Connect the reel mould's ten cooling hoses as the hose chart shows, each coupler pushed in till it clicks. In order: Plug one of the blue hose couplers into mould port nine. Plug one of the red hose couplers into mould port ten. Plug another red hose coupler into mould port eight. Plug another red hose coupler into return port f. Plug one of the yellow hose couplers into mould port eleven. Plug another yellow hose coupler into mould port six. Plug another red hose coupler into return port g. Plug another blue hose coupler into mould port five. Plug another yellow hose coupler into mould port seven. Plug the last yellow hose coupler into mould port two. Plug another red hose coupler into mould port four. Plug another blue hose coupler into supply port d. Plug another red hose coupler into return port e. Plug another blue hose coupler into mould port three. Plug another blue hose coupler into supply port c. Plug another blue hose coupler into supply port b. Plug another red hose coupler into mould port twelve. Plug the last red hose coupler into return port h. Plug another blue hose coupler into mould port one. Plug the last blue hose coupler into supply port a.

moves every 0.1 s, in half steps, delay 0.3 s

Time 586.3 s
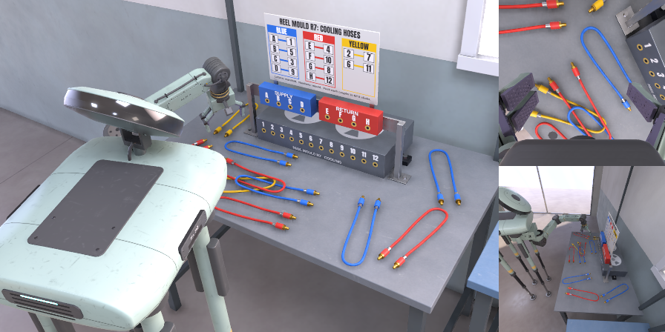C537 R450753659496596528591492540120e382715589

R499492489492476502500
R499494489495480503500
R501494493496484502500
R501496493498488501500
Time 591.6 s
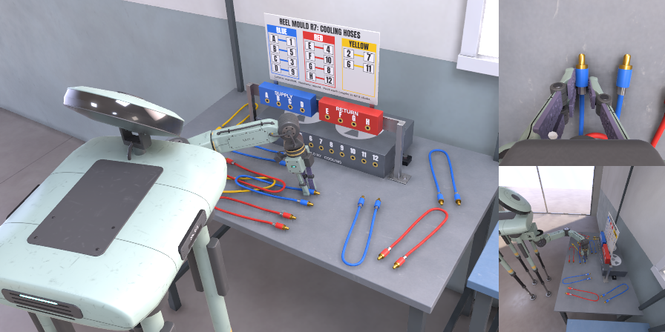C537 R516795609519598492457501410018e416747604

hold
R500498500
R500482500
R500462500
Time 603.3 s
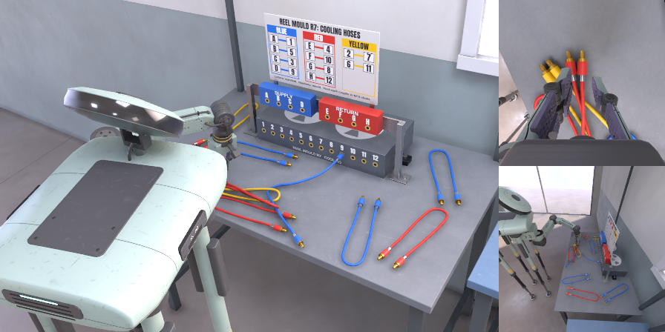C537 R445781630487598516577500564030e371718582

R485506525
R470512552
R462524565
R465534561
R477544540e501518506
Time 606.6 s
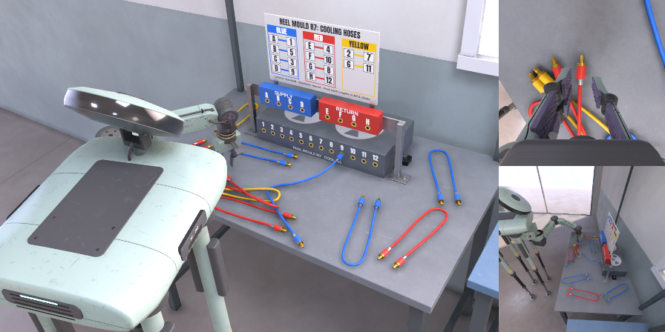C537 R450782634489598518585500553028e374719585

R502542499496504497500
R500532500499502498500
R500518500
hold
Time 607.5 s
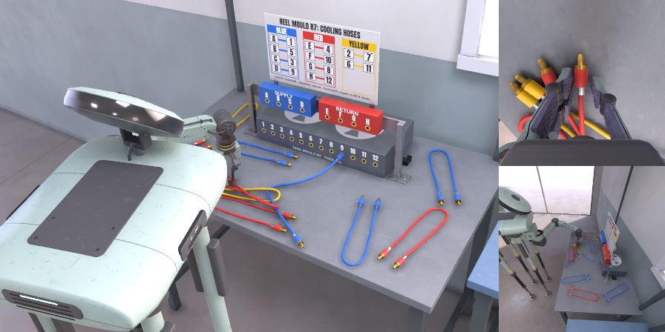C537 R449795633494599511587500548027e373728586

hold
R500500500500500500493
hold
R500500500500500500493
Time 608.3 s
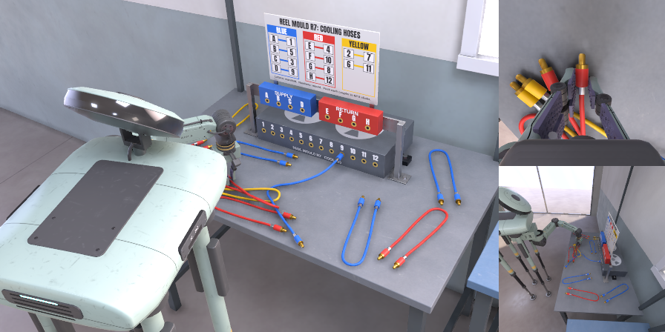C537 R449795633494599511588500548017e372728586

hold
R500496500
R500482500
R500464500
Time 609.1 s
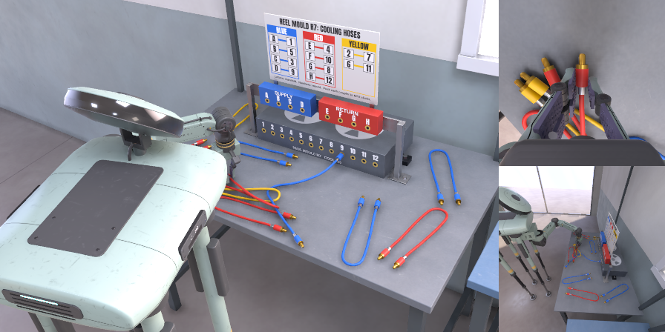C537 R449791633494599511587500548017e372726585

R500476500
hold
hold
hold
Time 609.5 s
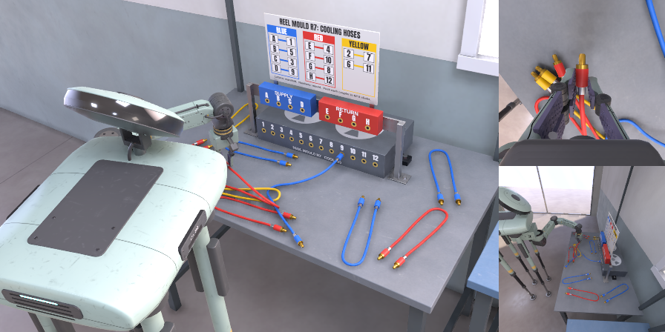C537 R449778633494599511588500548017e373720584

R511480495500506500500
R526456490503512501500
R542428482504520503500
R554408478506526504500e537452507
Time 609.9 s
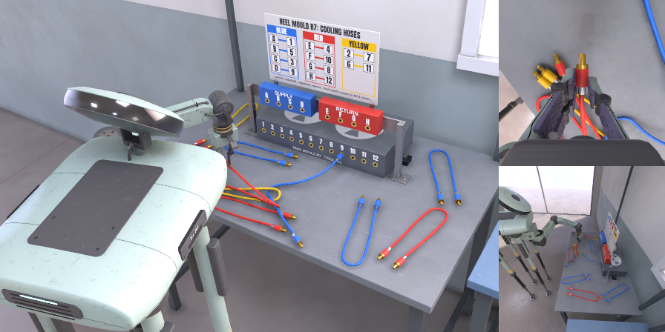C537 R449777633494599511587500548017e373719584

R561398475506530504500e543444506
R567398472505530502500e546450507
R576416470503530501500e555460513
R591434467503532501500e565468520
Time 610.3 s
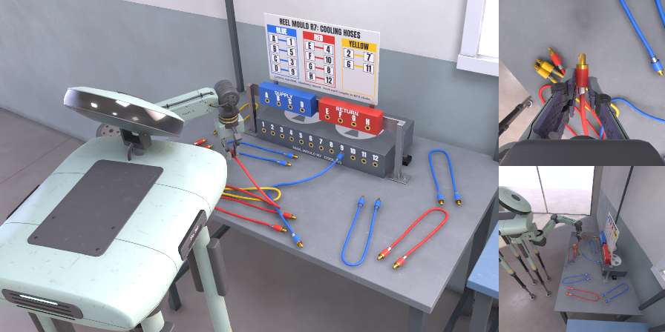C537 R457763630494599515593500536017e378713585

R606460462502534499500e577478525
R613486459499532498500e583490529
R620498460499532498500e592496529
R619500467500530500500e597516535
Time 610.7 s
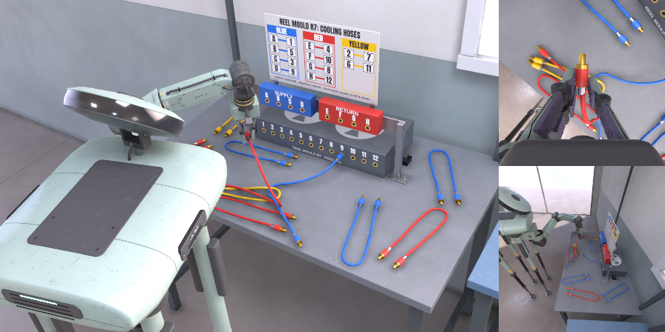C537 R474744623497598520599501513017e391703588

R624500480500532500500e609532538
R621504497499532498500e606528527
R618520510499532498500e603524515
R611538518501532497500e591528509
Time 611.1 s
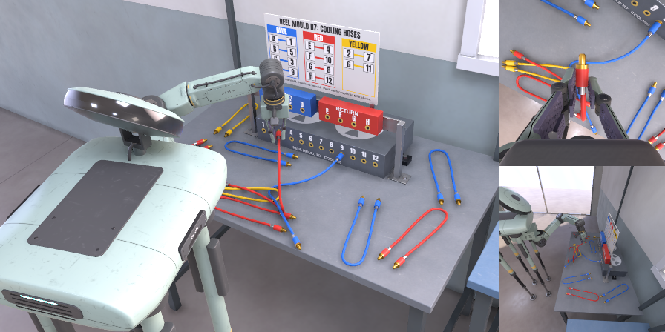C537 R499742614501598520599501489017e411702594

R594566521501532497500e570542511
R578590520501532497500e553554514
R567604519501528497500e545562514
R561604517501524497500e540558510
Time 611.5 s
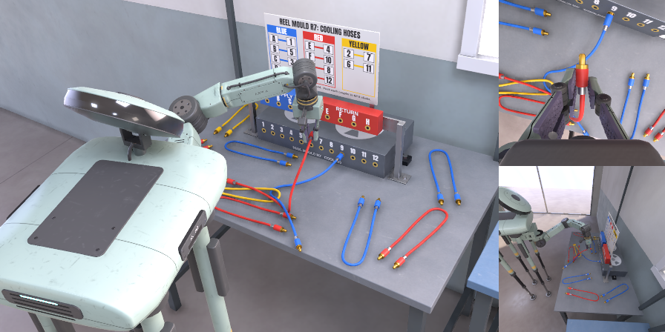C537 R525747615506598518594501466017e434708598

R556604520501518497500e538556506
R549596523501512497500e537550502
R535576527
R519554526
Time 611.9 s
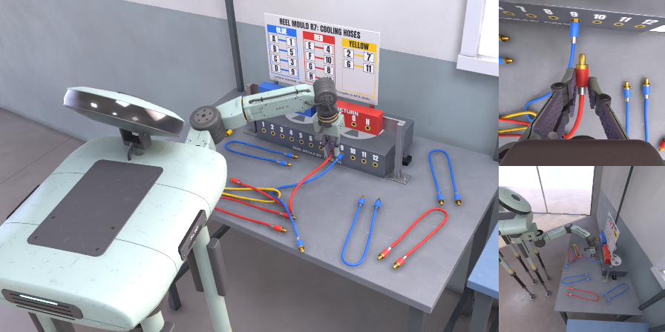C537 R541767619510598516584500446017e446720600

R507528519
R501508506500500500500
hold
hold
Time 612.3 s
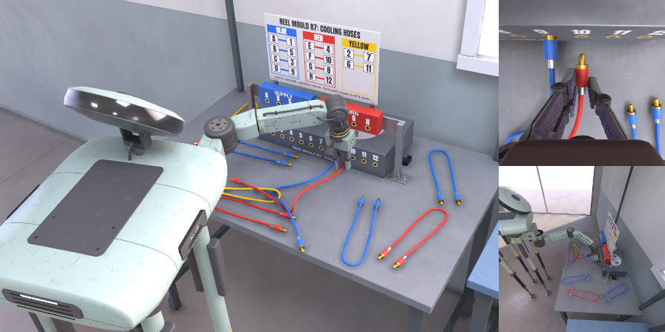C537 R549784624511598516581500442017e453730600

R505500511500498500500
R511500519
R514500520
R513500518502500499500
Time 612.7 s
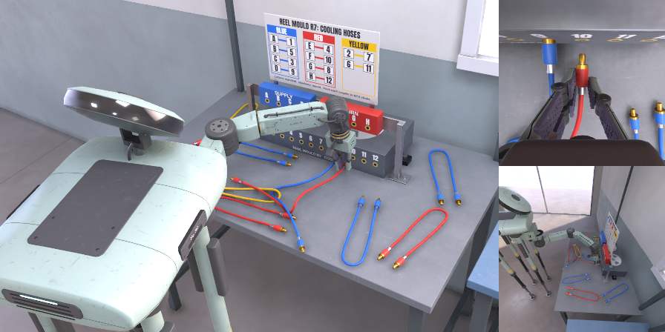C537 R550785624511598516581500441017e453730600

R513500518504500498500
R515500522505498497500
R516500523505498496500
R515498526505500496500
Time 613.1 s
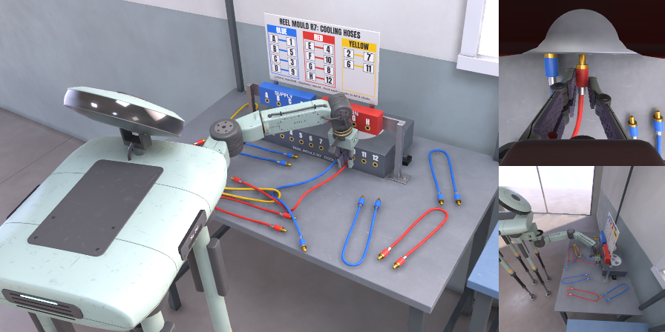C537 R552785628511598516581500442017e457731599

R513498523505500496500
hold
hold
R505500511505500496500
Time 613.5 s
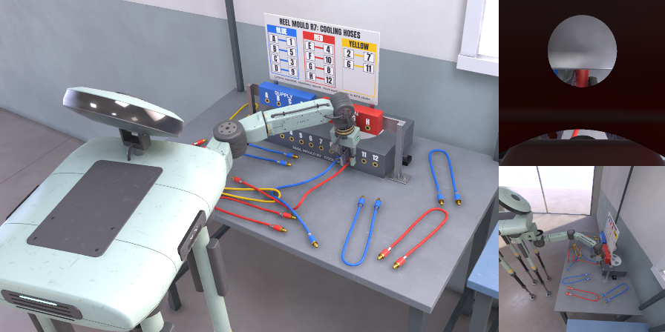C537 R554785630511598516581500442017e460732598

R499500503501500497514
R498500501e495490503
R497500499500500500500e496492500
hold
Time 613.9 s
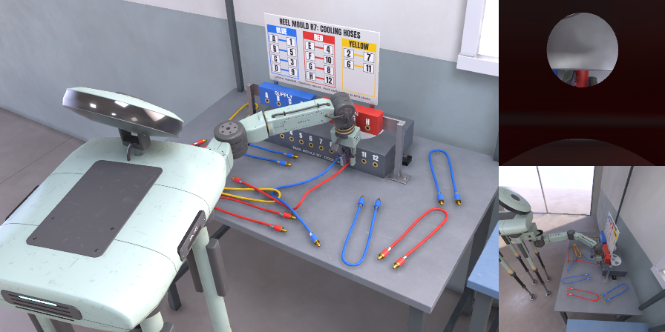C537 R554785630511598516582500442017e460732598

R500496500
R499478498502502499500
R492458493500506500500
R467456467500526500500
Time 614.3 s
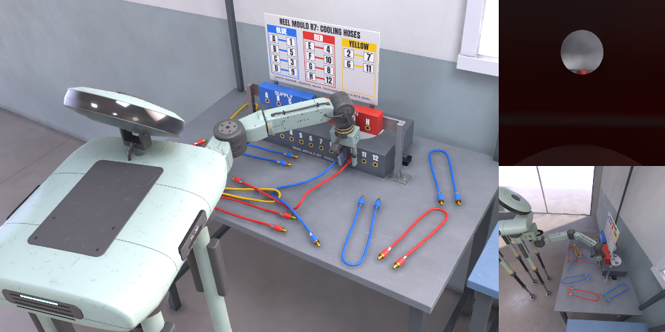C537 R554785631511598516582500443031e460731598

R436466440500548500500e407480525
R416484423500560500500e386490526
R412498418500564500500e385506520
R410508415498568501500e389518514
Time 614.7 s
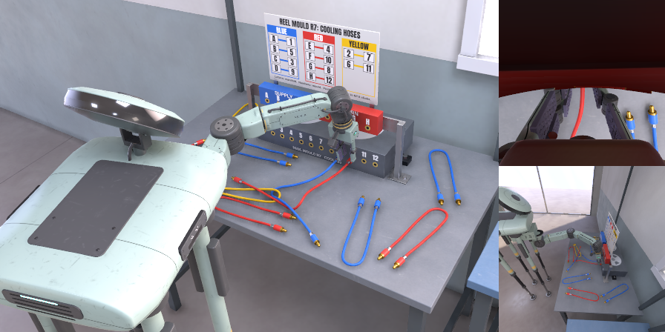C537 R551778628513598516577500436031e455728599

R410510415496568502500e399520507
R417510420496560502500e414522501
R425508427498550501500e423518497
R432508433498542501500
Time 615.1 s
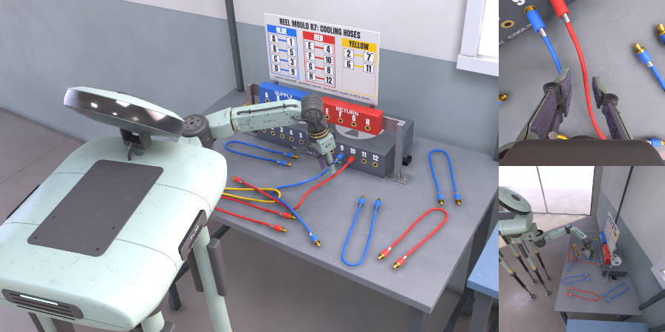C537 R532776611519598509539501408031e431728604

R437508439499538503500
R441508442498536501500
R442508444496536502500e451514490
R441506442498536501500
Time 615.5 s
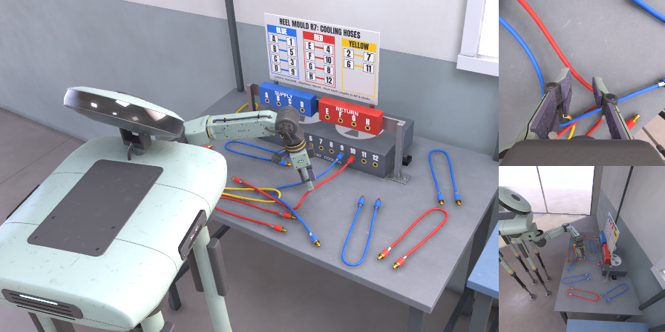C537 R516778595522598502502501400031e413732604

R441506442498536501500
R440508440498536501500
R444508445498534501500
R449506449499530503500e465512488
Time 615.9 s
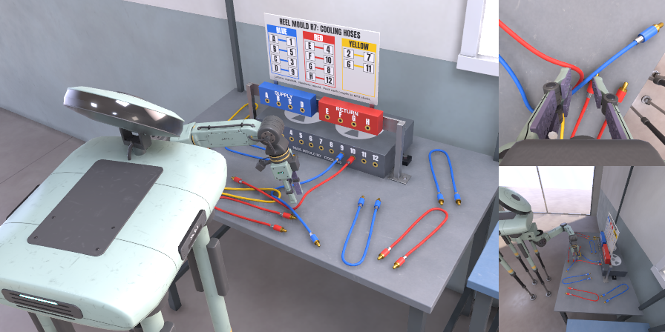C537 R503779583521598496475501403031e402735602

R459504460499524503500e471506490
R479502479498514501500
R492502493
hold
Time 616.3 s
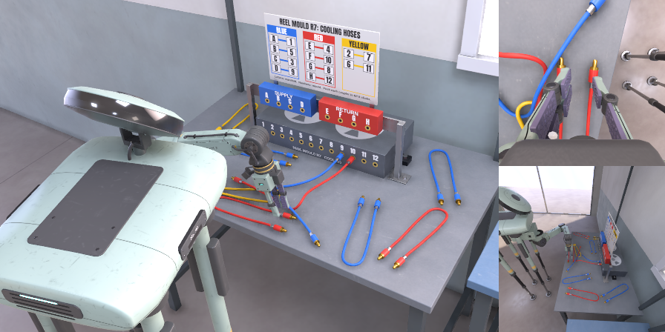C537 R490781571519598491452501412031e393740599

hold
R500518500
R501536502501500502500
R501548502
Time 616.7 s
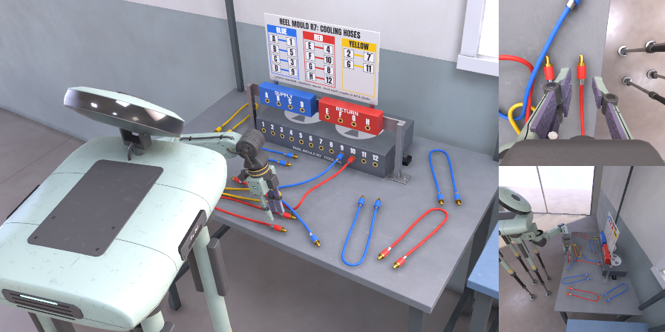C537 R487781568518598489446500416031e391741598

R501548502
R500542500
R500534500
R500518500e499502498
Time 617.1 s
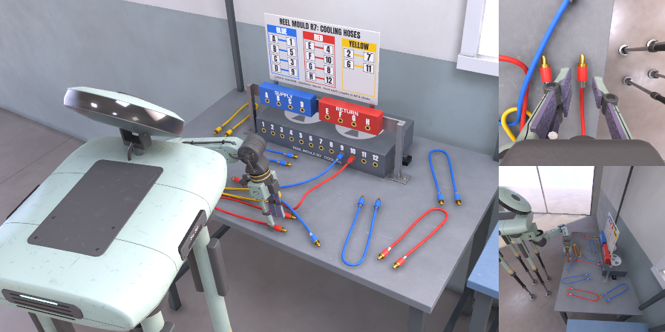C537 R487788568517598489446500416031e391744598

hold
hold
R500500500500500500470
hold
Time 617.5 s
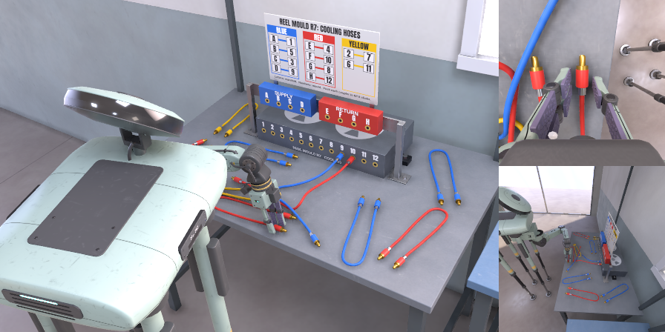C537 R487795568517598489446500416031e390748597

hold
hold
hold
hold
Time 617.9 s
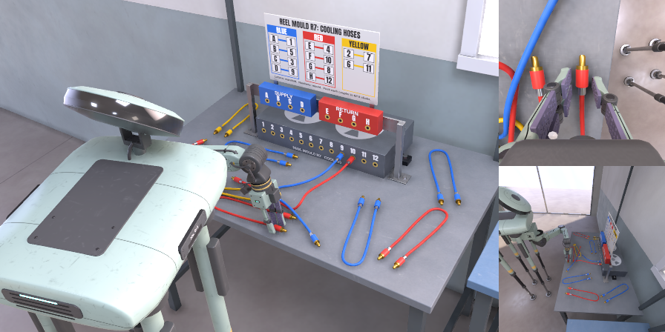C537 R487795568517598489446500416028e390747597

hold
hold
hold
hold
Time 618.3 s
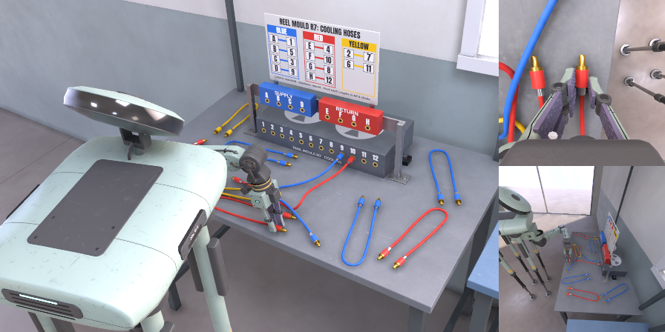C537 R487795568517598489446500416017e390747597

R500498500
R500482500
R500464500
R500444500
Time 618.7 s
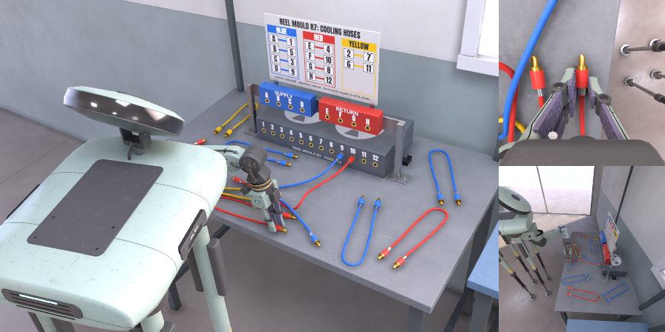C537 R487795568517598489446500416017e390747597

R500432500
R500440500
R500454500e507470501
R500474500
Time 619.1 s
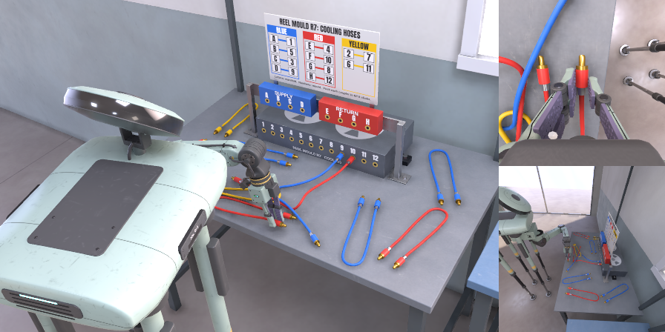C537 R487788568517598489446500416017e391744598

R500492500
hold
hold
R492480497500494500500
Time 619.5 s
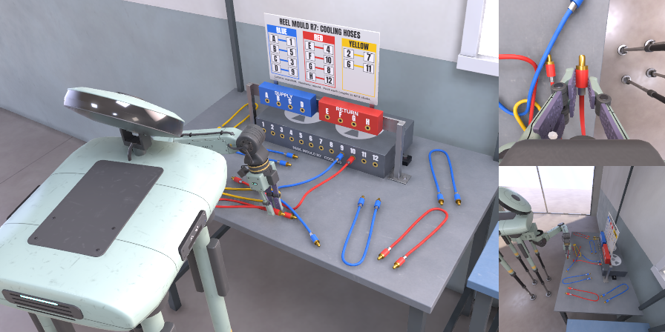C537 R487777568517598489446500416017e392738598

R485456496500486500500
R475428494501478502500
R467406491499470503500e473436480
R462392490498466501500e468426471
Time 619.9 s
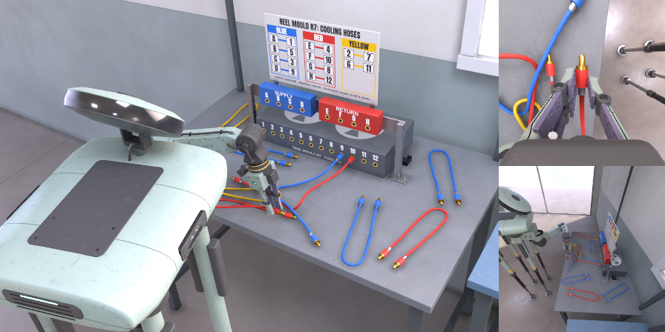C537 R487776568517598489448500415017e391737598

R462392490498464501500e471428467
R473390495499460503500e480422467
R495396503499456503500e499416470
R540426518500456500500e531414481
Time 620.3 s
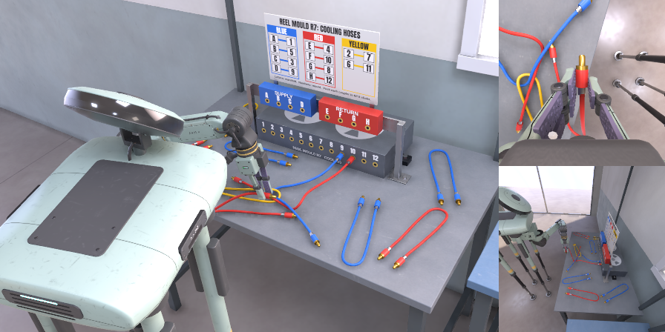C537 R480757566519598493466500406017e386725594

R584464535500456500500e571438510
R608488545500458500500e601462529
R611498546502462499500e609490537
R611500546502462499500e612500535
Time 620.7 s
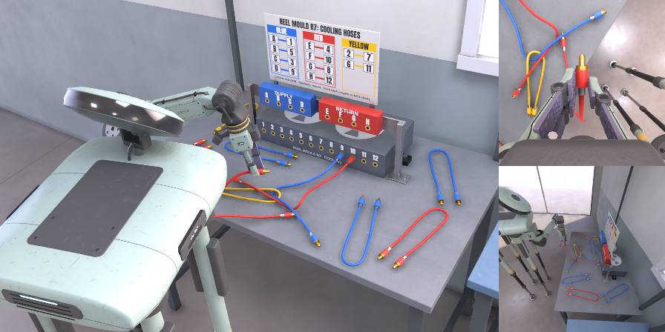C537 R480736567520598499497500400017e385708588

R610500545502464499500e611504527
R613502546502464499500e609494514
R611502546502464499500e609506510
R608500545503464496500e608508503
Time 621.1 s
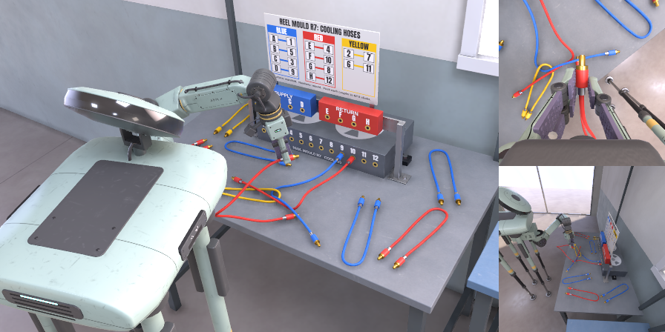C537 R503734576518598504527499404017e408703594

R608506545502464499500e602498491
R602512555502460499500e596492483
R586518567504458498500e581500483
R540526587504460498500e538508495
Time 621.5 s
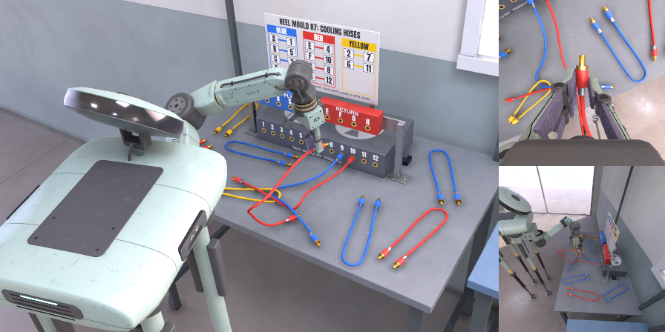C537 R527734586516598509551499414017e433704596

R493536601502466499500e494516510
R467554598501478497500e467530523
R463576584502488499500e459540526
R473590564e462548527
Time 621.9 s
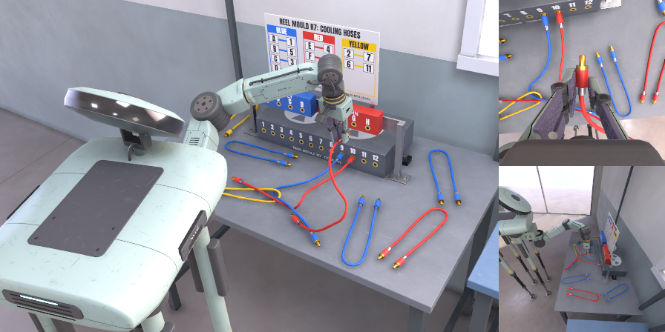C537 R544738600512598514574500433017e449703593

R470598561500500500500e461552525
R469598559e464552522
R470598559e471552518
R483592553e485548514
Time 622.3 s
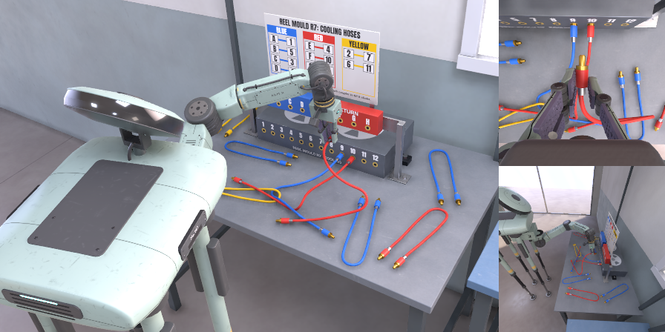C537 R537752618511598516581500442017e442711598

R493586546e496546511
R505568538e510536506
R511546528
R509522514
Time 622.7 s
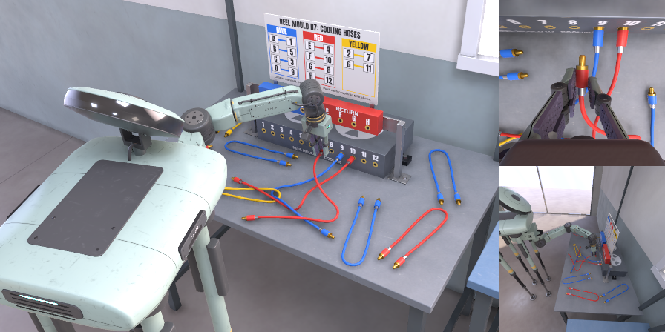C537 R531774631512598515581499442017e436722602

hold
hold
R500500500
hold
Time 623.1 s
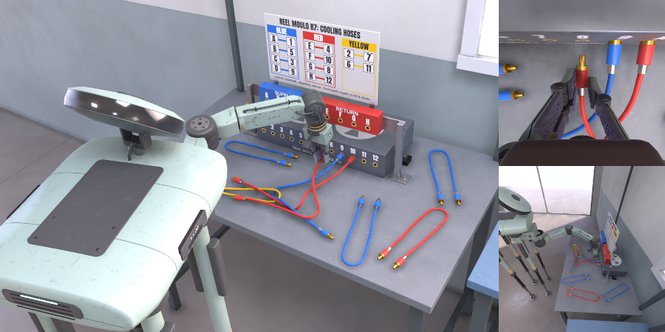C537 R533785637512598515581499442017e438728603

hold
hold
hold
hold
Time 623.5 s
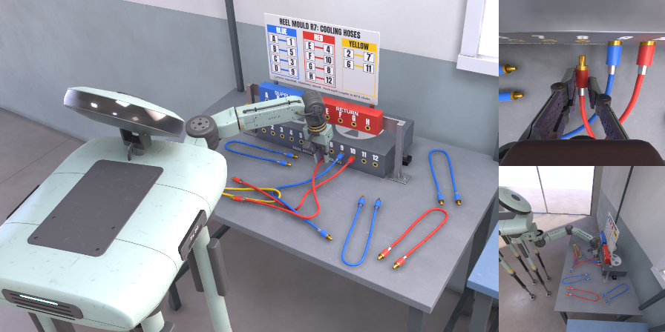C537 R533785637512598516581500442017e438729603

hold
hold
hold
hold
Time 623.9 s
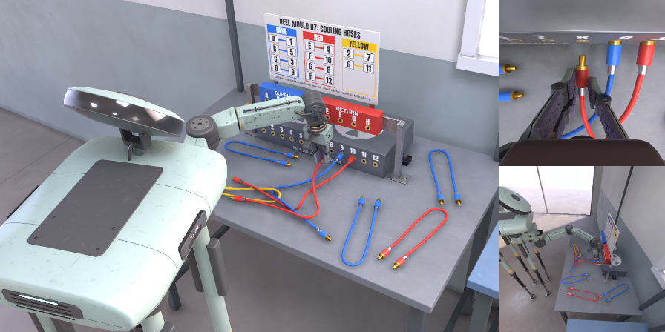C537 R533785637512598516581499442017e438729603

hold
hold
hold
hold
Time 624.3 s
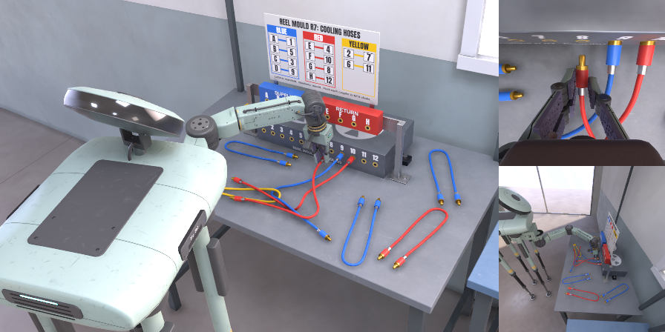C537 R533785637512598516581499442017e438729603

R506498508
R513498518503500501500
R516500519
R513500518
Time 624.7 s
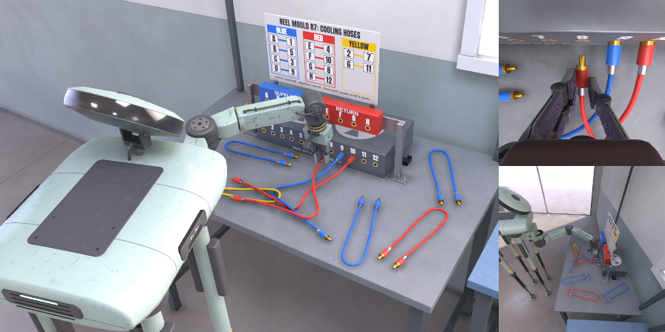C537 R533785637512598516581499442017e438729603

R511500519504500498500
R512500521
R518498523505500496500
R518498524506500495500
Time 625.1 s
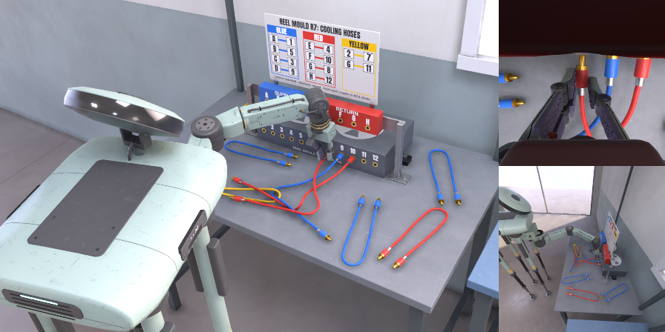C537 R536785640511598516581500442017e443729603

R517498525
hold
hold
R506500508503500496500
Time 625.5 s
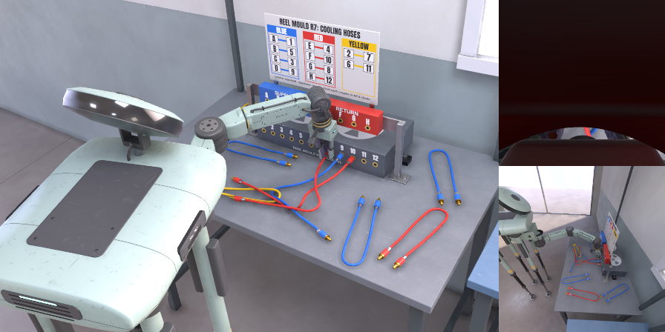C537 R537785643512598517581500442017e446730602

R501500502500500500513e495492498
R500500500
hold
hold
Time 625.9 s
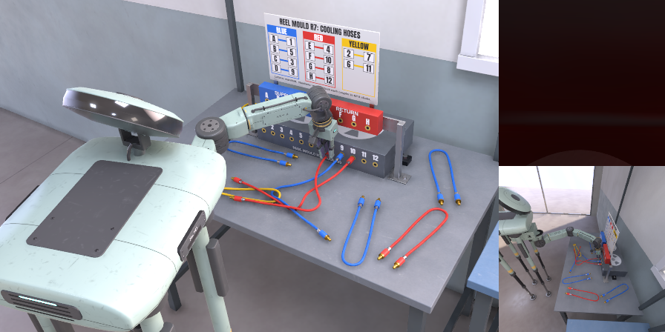C537 R537785643511598516582500442017e446730602

R499496498
R499480498
R491462495500496500500
R461458479500480500500
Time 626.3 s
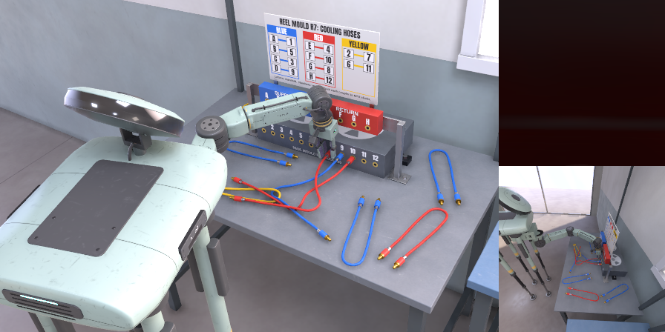C537 R538785643511598516581501442030e446729602

R431466458499462498500e425468505
R410480446500450500500e408466502
R401496441500446500500e408470498
R398506440498444501500e410476492
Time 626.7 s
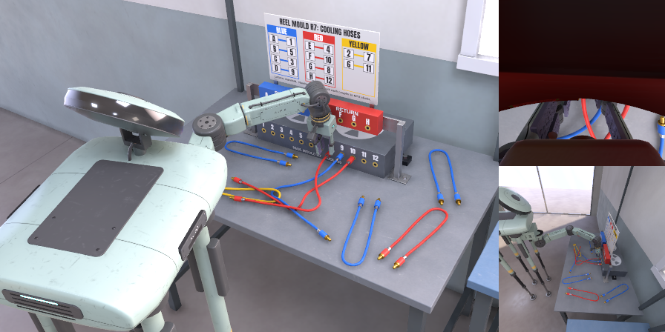C537 R534778641510598517585501447030e442726602

R395508439498442501500e414478488
R396508437498442501500e417480484
R397508439498442501500e420480481
R398510440498444501500e424482476
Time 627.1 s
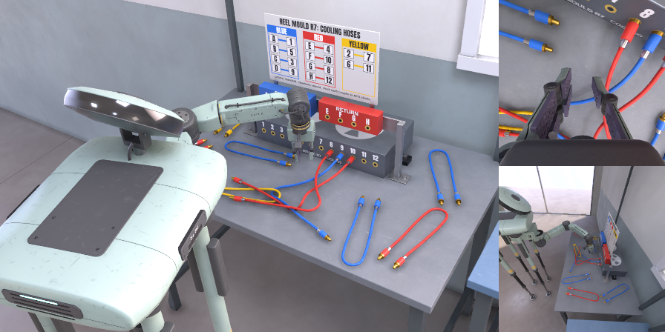C537 R514776629504598521598500483030e422719602

R400510444498446501500e427484473
R400510464498446501500e428488470
R411508494498452501500e438494472
R425508525496462502500e449500478
